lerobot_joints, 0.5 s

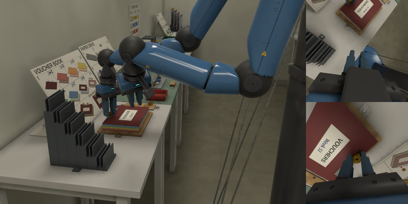R joints 5 22 61 0 -83 43, 558 -256 62, 0 0 -100, 74 67 0, 24. L joints -17 5 102 31 -95 -47, 445 -18 194, 0 -53 -85, -94 -28 18, 16. Torso joints 801. Base. Camera 415 933 533, -3 -94 -34, -100 3 0
{"right_j1.pos": 4.9, "right_j2.pos": 21.9, "right_j3.pos": 60.8, "right_j4.pos": 0.1, "right_j5.pos": -82.7, "right_j6.pos": 43.0, "right_grip.pos": 26, "left_j1.pos": -17.4, "left_j2.pos": 4.9, "left_j3.pos": 101.9, "left_j4.pos": 30.7, "left_j5.pos": -95.3, "left_j6.pos": -47.1, "left_grip.pos": 17, "t1.pos": 800.9, "forward.pos": 0.0, "left.pos": 0.0, "turn_left.pos": 0.0}

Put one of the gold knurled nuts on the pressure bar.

{"right_j1.pos": 5.0, "right_j2.pos": 21.7, "right_j3.pos": 61.0, "right_j4.pos": 0.1, "right_j5.pos": -82.6, "right_j6.pos": 102.7, "right_grip.pos": 0, "left_j1.pos": -17.5, "left_j2.pos": 4.9, "left_j3.pos": 102.0, "left_j4.pos": 30.7, "left_j5.pos": -95.3, "left_j6.pos": -47.1, "left_grip.pos": 17, "t1.pos": 800.9, "forward.pos": 0.0, "left.pos": 0.0, "turn_left.pos": 0.0}
